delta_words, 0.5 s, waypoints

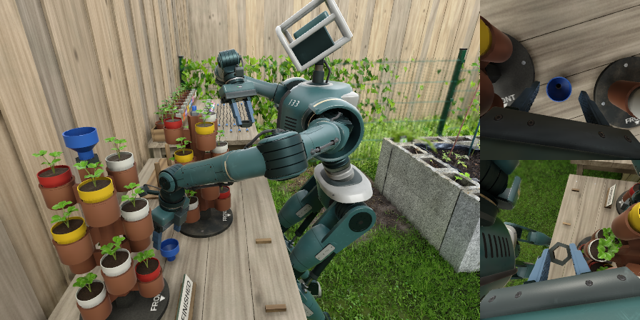R 11 255 869, 24 86 -44, -88 0 -48, 37. L -222 526 638, -24 97 11, 46 1 89, 76. Base. Camera 611, -1 41 91, 100 2 0

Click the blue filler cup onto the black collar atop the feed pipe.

R left 76 up 86 near 30 ccw 2 close 9 L right 0 B500500500
